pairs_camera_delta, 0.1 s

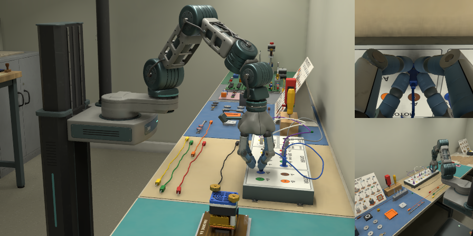R 233 131 1335, 4 97 24, 84 -16 52, 15, tips 0 -15 156, 14 0 155, 0 19 156, -21 0 156. Base. Camera 525, 1 -97 -24

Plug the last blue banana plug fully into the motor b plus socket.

position x=+2 y=-7 z=-2 rotation rx=+0.3 ry=-0.3 rz=+0.9 grip=+18 thumb thumb_x=+0 thumb_y=-10 thumb_z=+2 index index_x=+11 index_y=+0 index_z=+2 middle middle_x=+0 middle_y=+8 middle_z=+2 ring ring_x=-4 ring_y=+0 ring_z=+2 | base forward=+0 left=+0 turn_left=+0.0
